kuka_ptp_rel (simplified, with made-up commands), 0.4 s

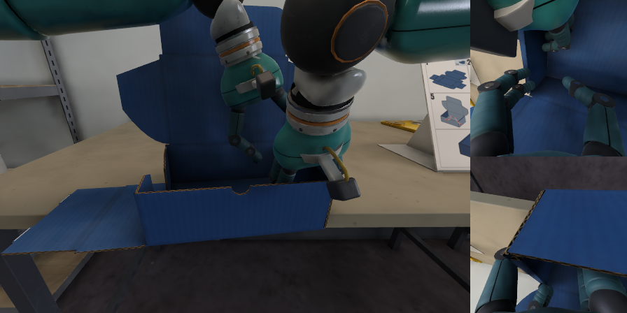R joints 93 49 -79 125 50 -98 -1, 459 -110 806, 44 -17 -88, -9 97 -24, 6, tips 0 -14 145, 12 11 146, -12 8 143. L joints 96 37 -62 97 77 -75 -5, 505 -64 863, 12 -37 -92, -10 92 -38, 47, tips 0 31 145, 12 -36 147, -12 -29 147. Torso joints 407. Base. Head 0 22. Camera 190 0 973, 93 0 -37, 0 -100 0

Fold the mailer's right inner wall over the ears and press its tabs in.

R: PTP_REL {A1 0.04, A2 -0.05, A3 0.01, A4 -0.02, A5 0.03, A6 -0.05, A7 0.00}
R: GRIP(16.3)
R: SET_thumb({thumb_x 0.0, thumb_y -11.7, thumb_z 2.4})
R: SET_index({index_x 0.0, index_y 9.1, index_z 1.6})
R: SET_middle({middle_x 0.0, middle_y 10.8, middle_z 2.2})
L: PTP_REL {A1 0.00, A2 0.06, A3 0.02, A4 0.04, A5 0.02, A6 0.00, A7 -0.01}
L: GRIP(31.2)
L: SET_index({index_x 0.0, index_y 5.0, index_z -1.5})
